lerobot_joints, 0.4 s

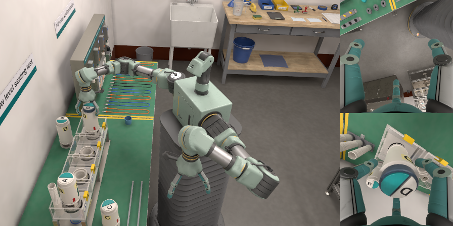R joints 80 63 -72 91 128 -123 6, 496 -430 319, 0 0 -100, 44 90 0, 92, tips 0 -54 147, 47 27 147, -47 27 147. L joints 151 75 -114 118 -121 150 -121, 304 399 526, 0 0 -100, -26 -97 0, 142, tips 0 82 147, 71 -41 147, -71 -41 147. Torso joints 491. Base. Camera 703 1007 1447, -35 -69 -63, -91 42 5
{"right_j1.pos": 80.2, "right_j2.pos": 62.7, "right_j3.pos": -71.6, "right_j4.pos": 90.6, "right_j5.pos": 128.3, "right_j6.pos": -123.2, "right_j7.pos": 5.8, "right_grip.pos": 65, "right_thumb_x.pos": 0.0, "right_thumb_y.pos": -53.9, "right_thumb_z.pos": 146.6, "right_index_x.pos": 47.2, "right_index_y.pos": 26.7, "right_index_z.pos": 146.9, "right_middle_x.pos": -46.8, "right_middle_y.pos": 27.3, "right_middle_z.pos": 146.6, "left_j1.pos": 151.2, "left_j2.pos": 74.9, "left_j3.pos": -113.7, "left_j4.pos": 118.2, "left_j5.pos": -121.1, "left_j6.pos": 150.4, "left_j7.pos": -120.6, "left_grip.pos": 100, "left_thumb_x.pos": 0.0, "left_thumb_y.pos": 82.0, "left_thumb_z.pos": 146.6, "left_index_x.pos": 71.1, "left_index_y.pos": -41.0, "left_index_z.pos": 146.5, "left_middle_x.pos": -71.1, "left_middle_y.pos": -41.0, "left_middle_z.pos": 146.5, "t1.pos": 491.3, "forward.pos": 0.0, "left.pos": 0.0, "turn_left.pos": 0.0}

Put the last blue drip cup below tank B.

{"right_j1.pos": 89.7, "right_j2.pos": 73.4, "right_j3.pos": -75.6, "right_j4.pos": 103.0, "right_j5.pos": 135.9, "right_j6.pos": -130.1, "right_j7.pos": 18.4, "right_grip.pos": 47, "right_thumb_x.pos": 0.0, "right_thumb_y.pos": -38.1, "right_thumb_z.pos": 145.2, "right_index_x.pos": 30.8, "right_index_y.pos": 17.9, "right_index_z.pos": 144.9, "right_middle_x.pos": -30.6, "right_middle_y.pos": 17.6, "right_middle_z.pos": 144.6, "left_j1.pos": 151.3, "left_j2.pos": 75.0, "left_j3.pos": -113.6, "left_j4.pos": 118.3, "left_j5.pos": -121.1, "left_j6.pos": 150.5, "left_j7.pos": -120.5, "left_grip.pos": 100, "left_thumb_x.pos": 0.0, "left_thumb_y.pos": 82.0, "left_thumb_z.pos": 146.6, "left_index_x.pos": 71.1, "left_index_y.pos": -41.1, "left_index_z.pos": 146.5, "left_middle_x.pos": -71.1, "left_middle_y.pos": -41.0, "left_middle_z.pos": 146.5, "t1.pos": 491.3, "forward.pos": 0.1, "left.pos": 0.0, "turn_left.pos": 0.0}
